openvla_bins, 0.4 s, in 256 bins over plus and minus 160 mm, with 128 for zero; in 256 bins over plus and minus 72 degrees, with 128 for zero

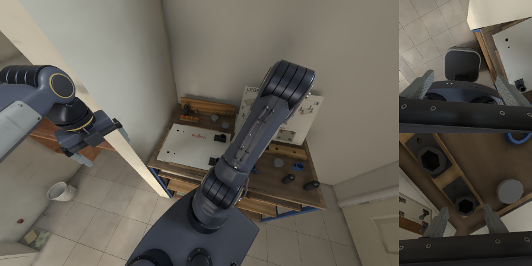R 277 24 795, 0 61 79, -69 57 -44, 60. L -285 52 416, 0 62 79, 69 -57 45, 110. Base. Head -46 52. Camera 727, 0 -61 -79

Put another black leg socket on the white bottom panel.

128 143 147 128 129 128 140 128 128 128 128 128 128 255 128 128 128 128 128
